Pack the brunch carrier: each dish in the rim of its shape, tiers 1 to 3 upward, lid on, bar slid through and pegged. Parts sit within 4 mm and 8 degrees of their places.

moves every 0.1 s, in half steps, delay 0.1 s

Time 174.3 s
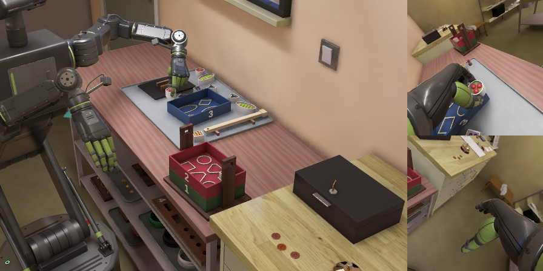C532 R427711554500600501564501423096t515488623i521606624m504606625r487607622l472604602e342688551 L468754729476595479472514595023t515479624i515427625m506455562r490458556l478458551e402701772

L556484412500482500500
L556486410498482499500
L554486408500480497500
L553486407501480498500
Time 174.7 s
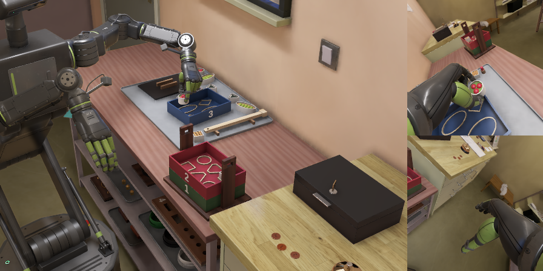C532 R427711554500600501564501423096t515488623i521606624m504606625r487607622l472604602e342688551 L481751710479595476459514590023t515479624i515427625m506455562r490458556l478458551e413700770

L550486408500480500500
L548486407498480499500
L545486404500478497500
L541486403501478498500
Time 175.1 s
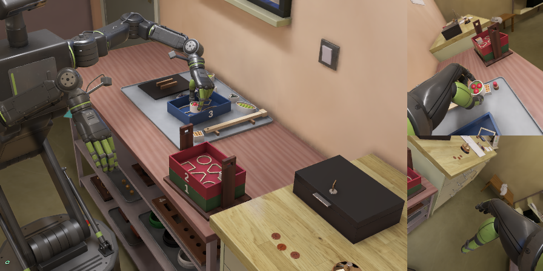C532 R427711553500600501564501423096t515488623i521606624m504606625r487607622l472604602e342688551 L493748689483595473446514583023t515479624i515427625m506455562r490458556l478458551e426696765

L535484401501480498500
L531484399500480497500
L529484400498478499500
L524484399500476500500
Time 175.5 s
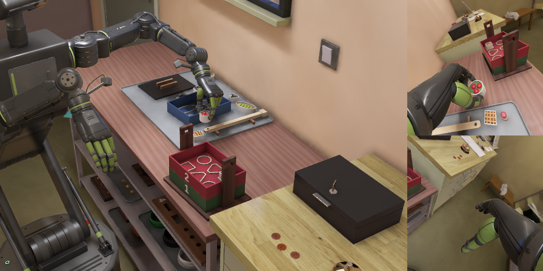C532 R427711553500600501564501423096t515488623i521606624m504606625r487607622l472604602e342688551 L501746667488595472434514574023t515479624i515427625m506455562r490458556l478458551e440692756

L518484397500476500500
L512484395500478500500
L508488394500478500500
L505490395500476497500
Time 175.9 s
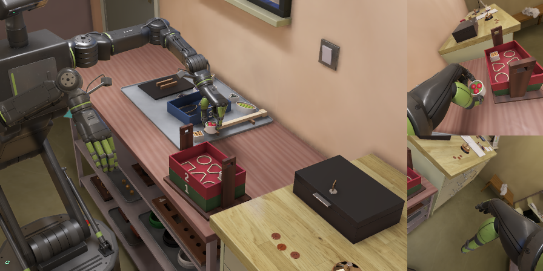C532 R427711553500600501564501423096t515488623i521606624m504606625r487607622l472604602e342688551 L506743643492595470423513562023t515479624i515427625m506455562r490458556l478458551e454693742

L500492394500476497500e551506413
L495496395500476500500e546502403
L492498395500478500500e539506399
L488502395498478499500e532510392
